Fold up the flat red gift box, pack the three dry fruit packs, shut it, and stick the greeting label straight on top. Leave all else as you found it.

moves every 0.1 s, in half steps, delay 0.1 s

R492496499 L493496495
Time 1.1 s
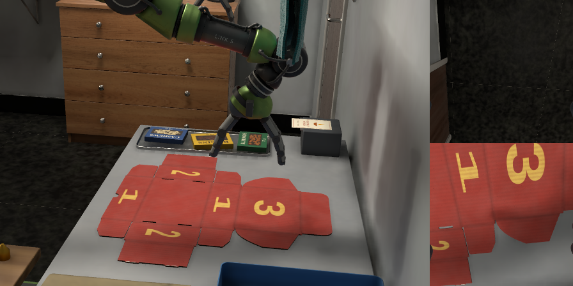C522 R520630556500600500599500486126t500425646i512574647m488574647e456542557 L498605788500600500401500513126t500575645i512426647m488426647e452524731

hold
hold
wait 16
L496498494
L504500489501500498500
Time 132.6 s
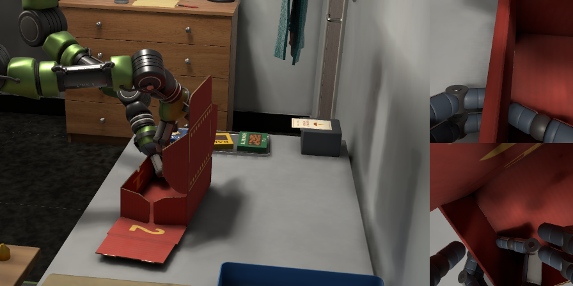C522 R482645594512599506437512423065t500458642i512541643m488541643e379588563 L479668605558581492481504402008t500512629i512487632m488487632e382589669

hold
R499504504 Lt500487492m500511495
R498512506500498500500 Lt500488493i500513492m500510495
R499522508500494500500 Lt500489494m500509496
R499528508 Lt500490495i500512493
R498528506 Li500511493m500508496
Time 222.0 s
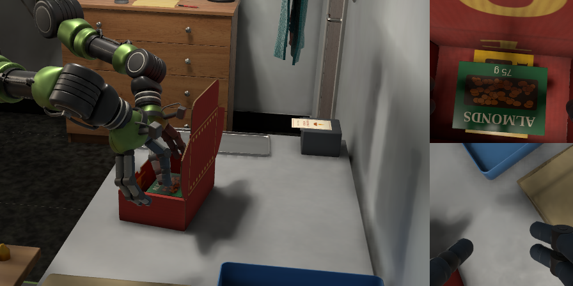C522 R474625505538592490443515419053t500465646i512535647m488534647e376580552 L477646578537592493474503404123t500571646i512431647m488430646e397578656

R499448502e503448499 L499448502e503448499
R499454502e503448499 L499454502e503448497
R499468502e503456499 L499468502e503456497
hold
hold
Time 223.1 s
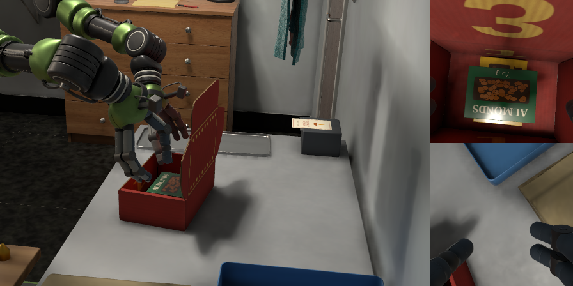C522 R474615505538592490444514419053t500465646i512535647m488534647e376568552 L477635578537592493473504404119t500569646i512433647m488433647e397566656

R495484551487466495500 L513462536501524492500t500489500i500511500m500512500
R497482558485460495500 L515456541501528490500t500489500i500512500m500512500
R498482561483458494500 L517454542502528488500t500489500i500512500m500512500
R496484560483458494500 L515454541504528489500t500489500i500512500m500512500
R496484560483458494500 L517454542504528489500t500489500i500512500m500512500
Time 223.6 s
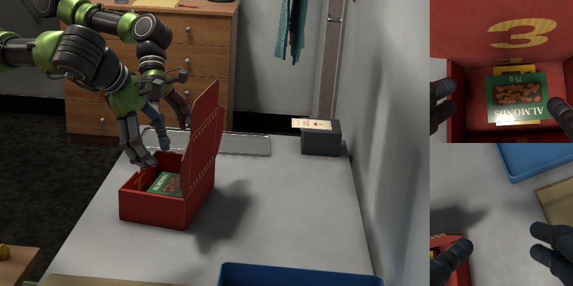C522 R473612514543590490463508408053t500465646i512535647m488534647e373568555 L479629584541590488459506409084t500552646i512451647m488451647e395567660

R496482560483460494500 L515454541503530491500t500489500i500510500m500510500
R496484560483460494500 L517456542503530491500t500496500i500505500m500505500
R496484560482460496500 L517456542503528491500t500495500i500503500m500503500
R496484560483458494500 L517456542504528489500t500497499i500503500m500503500
R496484560485458495500 L515454541504528489500t500489498i500508499m500508499
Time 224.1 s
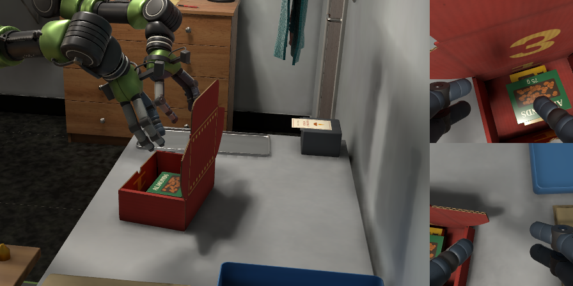C522 R473609527550587493493496400053t500465646i512535647m488534647e370568558 L483619593545587481441512420058t500539646i512464647m488464647e394567662

R494484559485458495500 L515454541504528489500t500497500i500503500m500502500
R495482557485460495500 L515454541504528489500t500501500i500499500m500499500
R497482556483460494500 L518456540503528491500t500504501
R510484550485464495500 L529458533503526491500t500502500
R525488536488468498500 L540464525504522495500
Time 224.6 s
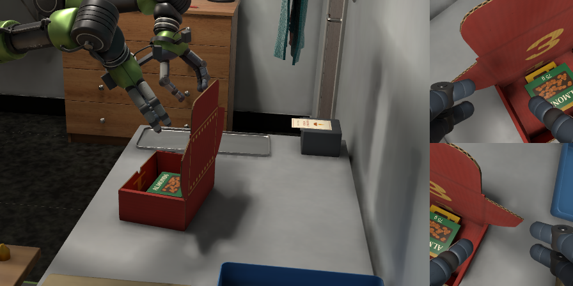C522 R472605541555584499526482405053t500465646i512535647m488534647e368568560 L488608603547584472426521437051t500535645i512467647m488467646e396567664

R555494513494478500500 L566478506503514497500
R577506493 L582500489501508503500
R576536484502496505500 L578536483501502504500
R557566484504500508500 L557566484501500509500
R531580490504502508500 L530580492501498509500
